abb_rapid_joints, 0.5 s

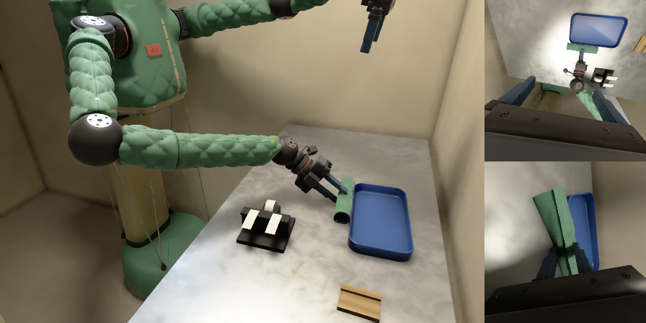R joints 69 45 -93 99 16 -48 -12, 925 -203 34, 81 10 -58, 58 7 81, 31. L joints 99 -5 -76 39 89 -115 46, 947 -144 453, -18 8 -98, -1 -100 -8, 110. Torso joints 751. Base. Camera 1059 -1034 579, -42 78 -47, 89 46 -4
T_ROB_R: MoveAbsJ [69.2,45.1,-92.8,98.7,16.3,-48.5,-11.8], vmax, fine, tool0;
T_ROB_R: g_MoveTo 31.5;
T_ROB_L: MoveAbsJ [98.9,-5.2,-75.9,38.8,89.3,-115.1,45.9], vmax, fine, tool0;
T_ROB_L: g_MoveTo 110.0;
Set_torso [750.9];
Set_base [0.0,0.0,0.0];

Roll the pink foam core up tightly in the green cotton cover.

T_ROB_R: MoveAbsJ [72.4,46.1,-94.1,100.9,24.7,-51.2,-15.5], vmax, fine, tool0;
T_ROB_R: g_MoveTo 48.1;
T_ROB_L: MoveAbsJ [98.8,-5.2,-75.9,39.0,89.3,-115.1,46.0], vmax, fine, tool0;
